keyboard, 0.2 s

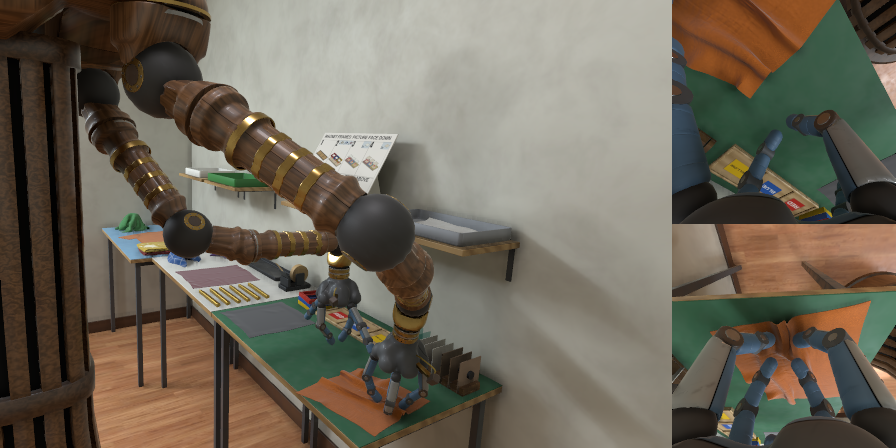R 162 604 1012, -9 98 18, -97 -13 21, 41, tips 0 -31 179, 30 1 179, 0 29 179, -28 0 179. L 30 547 1227, 2 100 -1, -78 1 -62, 15, tips 0 18 179, 146 0 157, 0 -17 178, -146 0 158. Base. Camera 627, 1 17 98, 100 -5 0

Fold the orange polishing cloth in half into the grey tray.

R> d1 s2 x10 thumb 0 2 0 index -3 0 0 middle 0 -3 0 ring 4 0 0
